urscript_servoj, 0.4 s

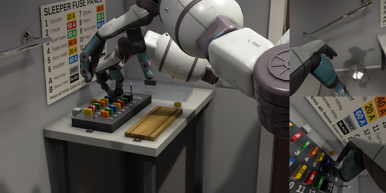R joints 33 15 8 82 -20 -77 8, 733 -542 890, -16 -37 -91, 89 -46 4, 8, tips 22 39 152, 23 79 154, 9 56 78. L joints 67 28 -61 109 34 -95 62, 681 5 1100, 0 0 -100, -100 0 0, 119, tips 21 13 152, 30 -130 154, 6 -130 154. Torso joints 569. Base. Camera 625 1117 1408, 0 -95 -31, -100 1 -1
servoj([0.5679, 0.2658, 0.1333, 1.4300, -0.3479, -1.3364, 0.1403]) # right
rq_move(238) # right
set_thumb([0.022, 0.039, 0.152]) # right
set_index([0.023, 0.079, 0.154]) # right
set_middle([0.009, 0.056, 0.078]) # right
servoj([1.1776, 0.4900, -1.0693, 1.8972, 0.5980, -1.6558, 1.0907]) # left
rq_move(0) # left
set_thumb([0.021, 0.013, 0.152]) # left
set_index([0.030, -0.130, 0.154]) # left
set_middle([0.006, -0.130, 0.154]) # left
set_torso([0.569])
set_base([0.000, 0.000, 0.0000])

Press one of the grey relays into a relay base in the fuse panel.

servoj([0.5501, 0.2772, 0.1322, 1.4417, -0.3042, -1.3083, 0.0980]) # right
rq_move(255) # right
set_thumb([0.026, 0.061, 0.145]) # right
set_index([0.027, 0.056, 0.147]) # right
servoj([1.1766, 0.4901, -1.0696, 1.8958, 0.5982, -1.6546, 1.0902]) # left
